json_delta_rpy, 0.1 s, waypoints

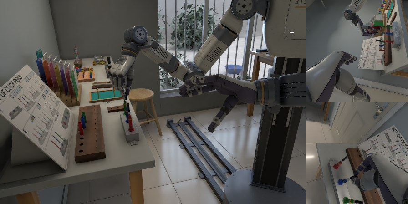R 385 -605 155, 0 0 -100, 98 -20 0, 0, tips 15 38 124, 16 57 125, 7 44 68, -10 41 61, -21 40 55. L 563 -299 208, 48 -71 -52, 51 71 -49, 96, tips 15 12 123, 21 -106 124, 4 -106 125, -13 -107 122, -28 -104 102. Base. Camera 1085 -207 453, -85 -35 -39, -36 93 -4

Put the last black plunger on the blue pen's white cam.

{"right": {"position": {"x": -1.9, "y": -0.7, "z": -10.0}, "rotation": {"roll": -0.3, "pitch": -2.7, "yaw": 0.0}, "thumb": {"thumb_x": 0.1, "thumb_y": 2.5, "thumb_z": -0.7}, "index": {"index_x": -0.1, "index_y": -2.3, "index_z": -0.7}, "middle": {"middle_x": -0.1, "middle_y": -0.1, "middle_z": 0.5}, "ring": {"ring_x": -0.4, "ring_y": -0.8, "ring_z": 0.8}, "little": {"little_x": 0.4, "little_y": 0.0, "little_z": -0.1}}, "left": {"position": {"x": -0.2, "y": -0.3, "z": 0.0}, "rotation": {"roll": 0.2, "pitch": 0.5, "yaw": -0.1}}, "base": {"forward": 0.1, "left": 0.1, "turn_left": 0.0}}
